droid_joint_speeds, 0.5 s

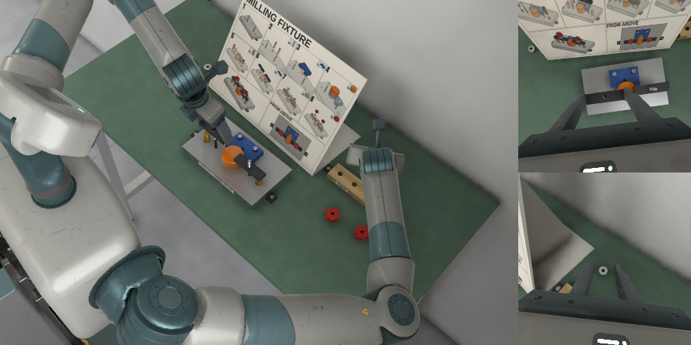R joints 62 31 -71 87 -127 52 19, 787 -82 896, 53 40 -75, 60 -80 0, 45. L joints 101 43 -115 138 -114 76 105, 487 198 958, 28 3 -96, 12 -99 1, 90. Torso joints 748. Camera 3 -549 2124, 35 41 -84, 78 -63 2

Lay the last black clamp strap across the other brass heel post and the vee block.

[0.00, 0.00, 0.00, 0.00, 0.00, 0.00, 0.00, 0.65, -0.12, -0.01, -0.04, -0.03, -0.15, -0.02, 0.03, 0.38, 0.000]
